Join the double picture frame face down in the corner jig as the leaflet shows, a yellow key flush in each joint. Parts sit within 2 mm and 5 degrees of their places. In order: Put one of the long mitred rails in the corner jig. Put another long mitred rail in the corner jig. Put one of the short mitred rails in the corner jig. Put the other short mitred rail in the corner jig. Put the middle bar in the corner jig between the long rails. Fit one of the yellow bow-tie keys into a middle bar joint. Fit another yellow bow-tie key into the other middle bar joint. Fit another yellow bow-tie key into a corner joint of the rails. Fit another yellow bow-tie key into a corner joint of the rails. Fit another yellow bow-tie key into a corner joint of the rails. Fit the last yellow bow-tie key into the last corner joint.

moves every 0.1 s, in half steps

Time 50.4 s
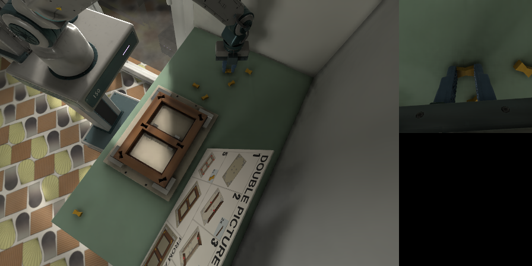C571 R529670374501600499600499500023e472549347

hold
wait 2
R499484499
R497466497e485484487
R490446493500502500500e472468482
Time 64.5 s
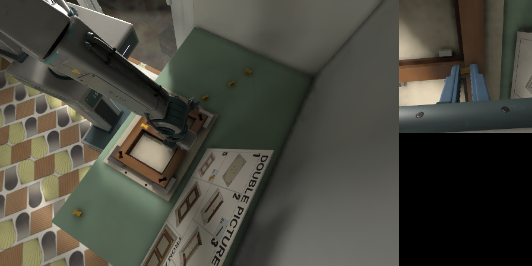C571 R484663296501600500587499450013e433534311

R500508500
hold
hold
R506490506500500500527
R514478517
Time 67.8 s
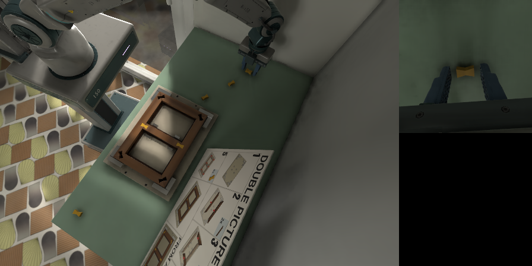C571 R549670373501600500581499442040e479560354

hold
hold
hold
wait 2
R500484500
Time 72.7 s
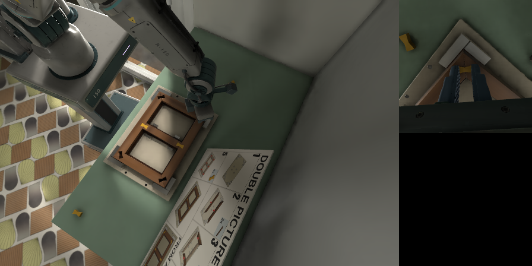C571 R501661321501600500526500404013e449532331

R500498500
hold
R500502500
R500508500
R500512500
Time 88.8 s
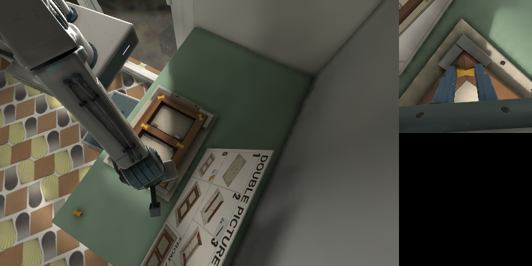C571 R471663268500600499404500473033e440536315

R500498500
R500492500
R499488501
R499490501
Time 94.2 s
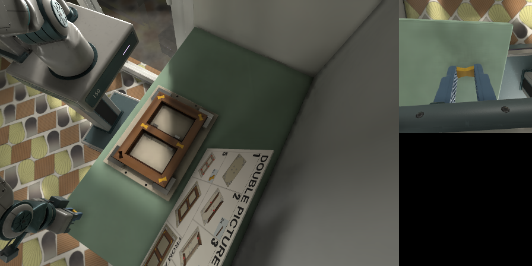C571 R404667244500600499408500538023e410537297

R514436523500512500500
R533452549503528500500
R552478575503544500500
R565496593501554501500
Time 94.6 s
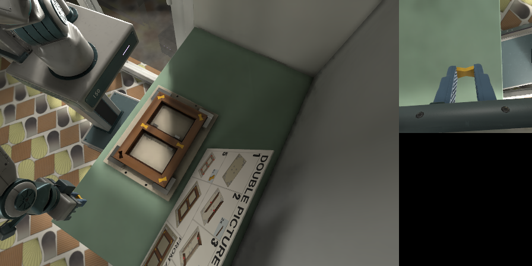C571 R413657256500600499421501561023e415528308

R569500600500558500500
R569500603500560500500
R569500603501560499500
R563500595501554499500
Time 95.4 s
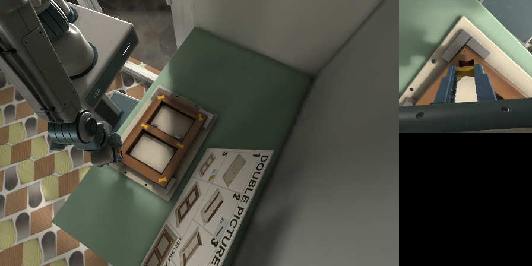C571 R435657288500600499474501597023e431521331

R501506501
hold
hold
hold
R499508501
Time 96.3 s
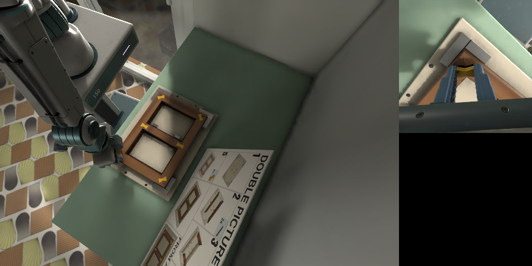C571 R435661288500600500474500597023e432523328

R504506501
R501504501
R500504500
R500506500
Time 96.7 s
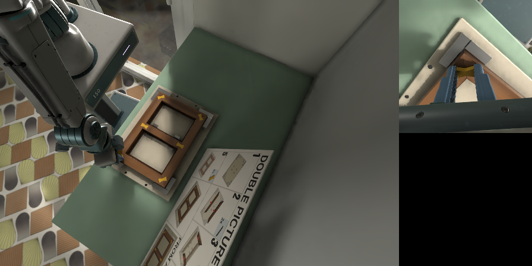C571 R435662288500600500474500597023e433524327

R500506500
hold
hold
hold
R500500500500500500510
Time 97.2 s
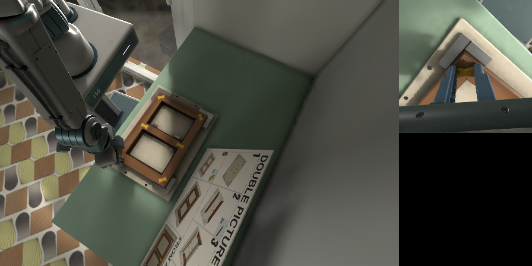C571 R435663288500600500474500597023e433524326

R500500500500500500506
hold
hold
R500496500
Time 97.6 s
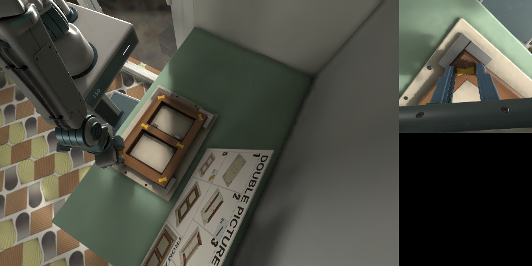C571 R435663288500600500474500597029e433524326

R500490500
R500488500500500500484
hold
hold
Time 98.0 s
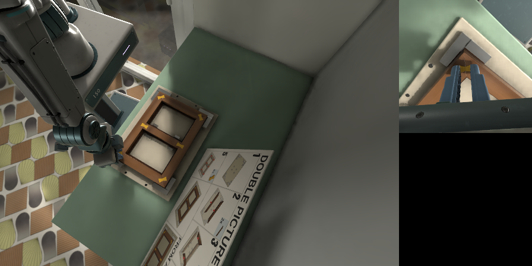C571 R435661288500600500474500597013e433523328

hold
R500502500
R500508500
R500512500
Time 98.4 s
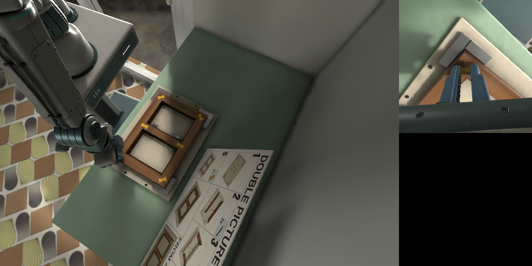C571 R435662288500600500474500597013e433523327

R500512500
R500508500
R500506500
hold
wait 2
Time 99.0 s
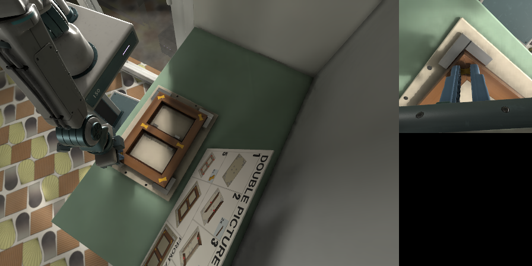C571 R435663288500600500474500597013e433524326

R501492501
R504472504500498500540
R521440519500490500540
R540414539500480500540
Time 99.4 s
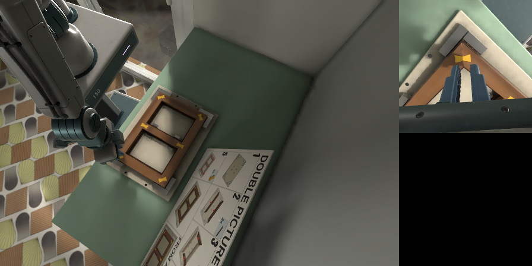C571 R438654291500600500469500595013e432520333

R564404561500468500540
R582402577500458500540
R592402584501452501540
R594402587501452501540
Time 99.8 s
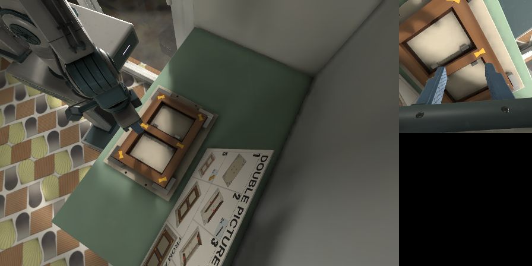C571 R457633307500600500441500581067e421511354

R594402587500452500540
R593402585500452500533
R588402580501456501500
R576408568501462501500
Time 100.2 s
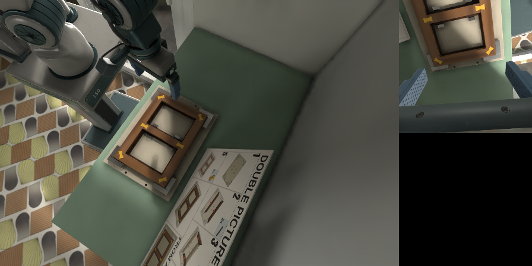C571 R476611324500600500418500557110e411507362

R553432546501474499500
R528458526501486499500
R510480510
hold
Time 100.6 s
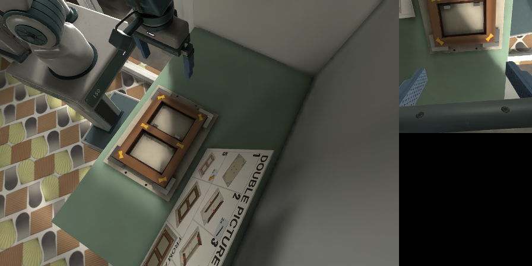C571 R482603329500600500413500549110e409507363

R501500501
hold
hold
hold
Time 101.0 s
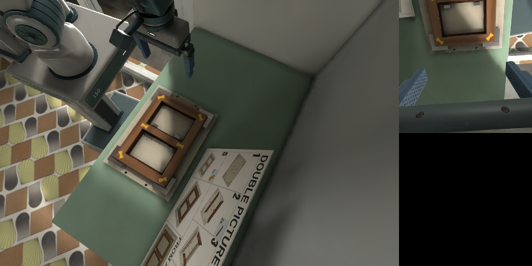C571 R482603329500600500413500549110e409507363

hold
hold
hold
hold
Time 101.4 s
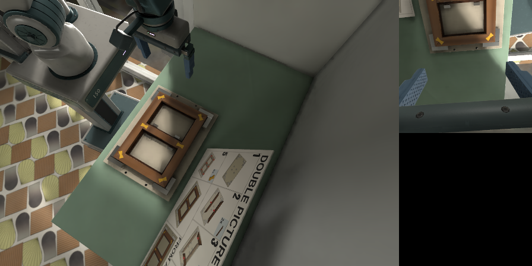C571 R482604329500600500413500549110e409507363

done
